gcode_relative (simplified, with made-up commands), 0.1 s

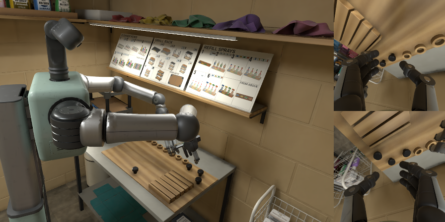R 661 -32 949, 36 12 -93, 5 99 15, 46, tips 0 -33 145, 23 31 146, 0 32 146, -23 31 147. L 622 114 919, 26 -31 -92, 49 86 -15, 47, tips 0 33 145, 23 -32 146, 0 -32 147, -23 -32 146. Base. Camera 57 -887 1619, 42 83 -37, 90 -42 6

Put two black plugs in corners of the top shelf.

T1 G91 G1 X1.9 Y-6.6 Z-19.0 A-1.9 B0.5 C4.4 S47.1
T1 M100 (thumb) 0.0 -0.9 0.1
T2 G91 G1 X14.9 Y-6.4 Z-13.4 A1.9 B-0.7 C-4.9 S47.9
